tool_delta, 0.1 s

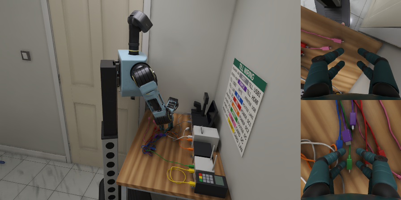R 153 776 1180, -21 94 -26, -78 0 63, 22, tips 18 -19 131, 19 19 131, -19 20 131, -19 -19 131. L 48 701 1416, 0 100 0, -22 0 98, 31, tips 18 23 131, 19 -24 131, -19 -23 131, -19 23 131. Base. Camera 798, 2 41 91, 100 -6 0

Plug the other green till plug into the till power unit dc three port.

R501504505502480492501t500500500i500500500m500501501r500500500 L500500500500500500499t500500499i500500500m500500501r500500500
